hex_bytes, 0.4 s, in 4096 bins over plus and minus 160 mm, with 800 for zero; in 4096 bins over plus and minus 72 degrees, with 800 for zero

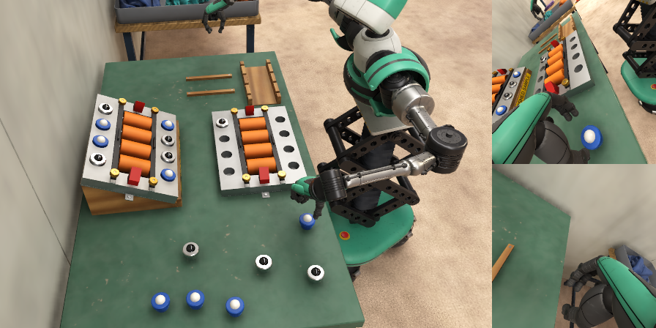R -131 920 1748, 0 100 0, -99 0 16, 27, tips 14 25 124, 24 68 126, 6 67 126, -10 40 65, -21 39 59. L 177 975 833, -1 100 0, 37 0 -93, 54, tips 15 -12 124, 24 -82 125, 7 -82 125, -10 -40 66, -22 -39 60. Base. Camera 1061, 0 70 72, 100 0 0

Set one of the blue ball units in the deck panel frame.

800800800800800800B7D8008008008008008008008008008008008008008008008037FE9D88008008006D7800800800800800800800800800800800800800800800800800800
